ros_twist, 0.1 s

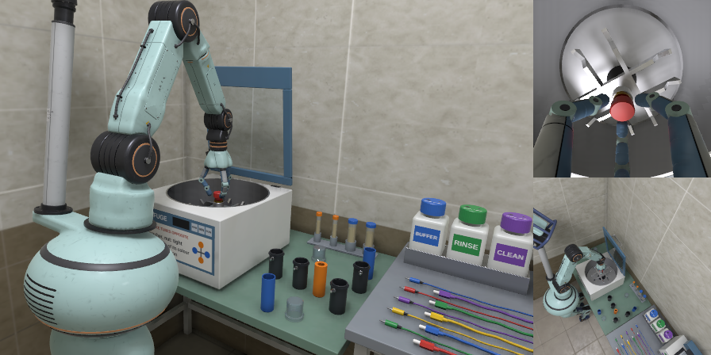R 375 50 924, 1 0 -100, 53 -85 1, 43, tips 0 -29 146, 25 15 146, -25 15 146. Base. Camera -602 -763 1296, 82 52 -24, 54 -84 4

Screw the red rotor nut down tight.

twist: {linear: {x: -0.004, y: 0.003, z: 0.000}, angular: {x: -0.03, y: -0.02, z: 2.25}}
gripper: {position: 0.045}
thumb: {thumb_x: 0.000, thumb_y: 0.000, thumb_z: 0.000}
index: {index_x: 0.000, index_y: 0.000, index_z: 0.000}
middle: {middle_x: 0.000, middle_y: 0.000, middle_z: 0.000}
cmd_vel: {linear: {x: 0.000, y: 0.000}, angular: {z: 0.00}}
